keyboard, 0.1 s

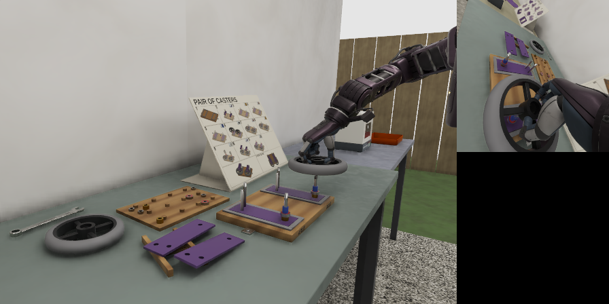R 226 198 783, 0 100 -1, -99 0 -17, 19, tips 14 17 91, 15 59 92, 6 38 53, -9 35 47, -18 35 43. Base. Camera 307, 0 21 98, 100 -1 0

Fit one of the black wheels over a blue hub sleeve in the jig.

> a1 f2 x15
